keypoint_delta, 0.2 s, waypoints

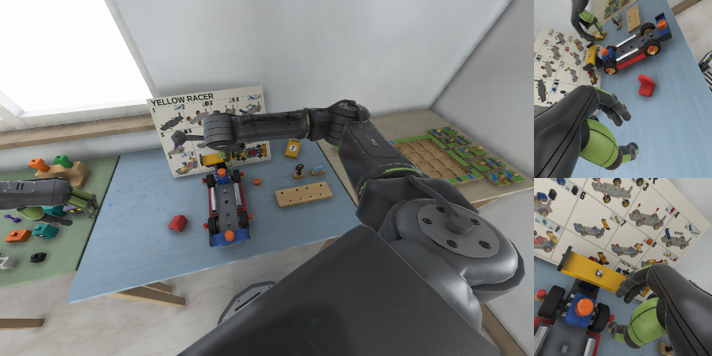R -121 435 421, 0 100 1, -6 -1 100, 35, tips 15 22 124, 24 72 125, 6 72 125, -10 40 65, -21 39 59. L -466 409 201, -1 100 0, -84 -1 -54, 33, tips 16 -23 124, 24 -70 126, 6 -71 125, -10 -41 66, -21 -39 59. Base. Camera 588, 0 78 62, 100 0 0

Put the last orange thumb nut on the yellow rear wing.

R539507509511500497486500502t500499500i500500500m500500500r500500500l500500499 L501500500503499503496499498t500500500l501500499 B500500500
